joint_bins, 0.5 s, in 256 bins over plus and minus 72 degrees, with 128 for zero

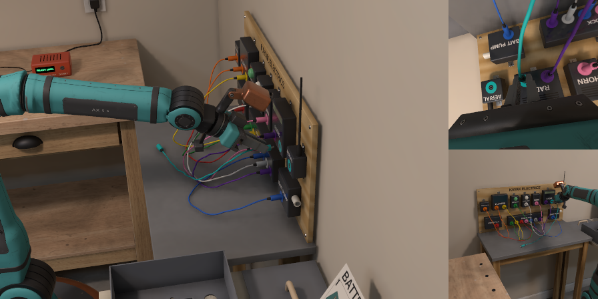R joints -2 -11 109 17 29 -21, 718 56 209, 80 17 -58, -21 98 0, 13. Camera 698 -1391 1088, -4 85 -52, 100 3 -3

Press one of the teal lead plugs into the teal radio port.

128 129 127 128 128 128 0
